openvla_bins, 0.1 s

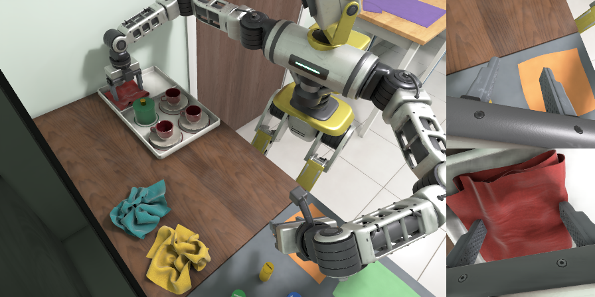R -360 -215 1116, -5 65 76, 74 -49 47, 94. L 142 169 659, -15 4 99, 98 -11 16, 52. Base. Camera 750, 5 -65 -76

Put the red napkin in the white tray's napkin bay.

127 129 128 128 128 128 218 128 128 128 128 128 128 120 128 128 128
